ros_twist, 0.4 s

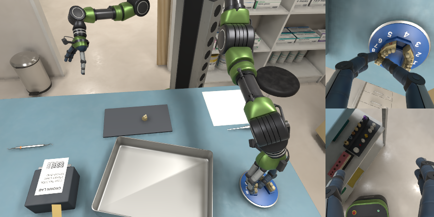R 582 -230 41, 49 0 -87, -2 -100 -1, 126, tips 0 -75 146, 12 74 147, -12 74 147. L 516 739 59, 32 15 -94, -84 49 -21, 16, tips 0 12 146, 12 -12 148, -12 -29 147. Base. Camera 923 680 703, -50 -44 -75, -69 73 3

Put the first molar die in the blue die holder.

right_twist: {linear: {x: 0.000, y: 0.000, z: 0.000}, angular: {x: 0.00, y: 0.00, z: 0.00}}
right_gripper: {position: 0.126}
right_thumb: {thumb_x: 0.000, thumb_y: 0.000, thumb_z: 0.000}
right_index: {index_x: 0.000, index_y: 0.000, index_z: 0.000}
right_middle: {middle_x: 0.000, middle_y: 0.000, middle_z: 0.000}
left_twist: {linear: {x: -0.001, y: 0.000, z: -0.019}, angular: {x: 0.00, y: 0.00, z: 0.00}}
left_gripper: {position: 0.001}
left_thumb: {thumb_x: 0.000, thumb_y: 0.000, thumb_z: 0.000}
left_index: {index_x: 0.000, index_y: 0.000, index_z: 0.000}
left_middle: {middle_x: 0.000, middle_y: 0.000, middle_z: 0.000}
cmd_vel: {linear: {x: 0.000, y: 0.000}, angular: {z: 0.000}}
